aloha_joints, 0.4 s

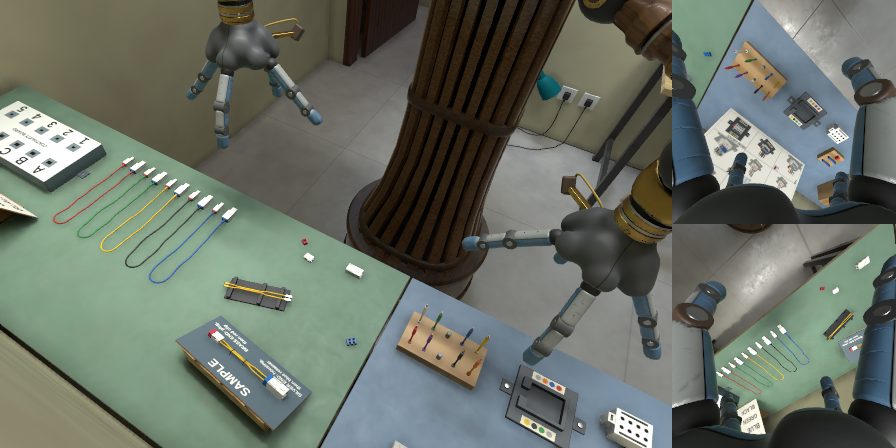R joints 61 79 -72 118 88 -103 45, 612 -287 1061, 8 11 -99, 98 15 9, 195, tips 0 -110 179, 144 0 160, 0 109 179, -144 0 160. L joints 60 79 -74 103 83 -99 38, 697 350 1031, 10 -11 -99, -99 3 -10, 195, tips 0 110 179, 146 0 157, 0 -110 179, -146 0 157. Torso joints 292. Base. Camera 1151 198 1577, -57 -29 -77, -51 86 6
[1.049, 1.376, -1.297, 1.794, 1.453, -1.729, 0.664, 1.00, 0.000, 0.110, 0.179, 0.146, 0.000, 0.157, 0.000, -0.110, 0.179, -0.146, 0.000, 0.157, 1.069, 1.380, -1.257, 2.057, 1.542, -1.797, 0.792, 1.00, 0.000, -0.110, 0.179, 0.144, 0.000, 0.160, 0.000, 0.109, 0.179, -0.144, 0.000, 0.160, 0.292, 0.000, 0.000, 0.000]

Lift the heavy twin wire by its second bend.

[1.046, 1.374, -1.304, 1.816, 1.437, -1.723, 0.685, 0.88, 0.000, 0.095, 0.179, 0.146, 0.000, 0.157, 0.000, -0.096, 0.179, -0.146, 0.000, 0.157, 1.052, 1.434, -1.320, 2.029, 1.538, -1.720, 0.560, 0.88, 0.000, -0.095, 0.179, 0.146, 0.000, 0.158, 0.000, 0.096, 0.179, -0.146, 0.000, 0.158, 0.293, 0.000, 0.000, 0.000]
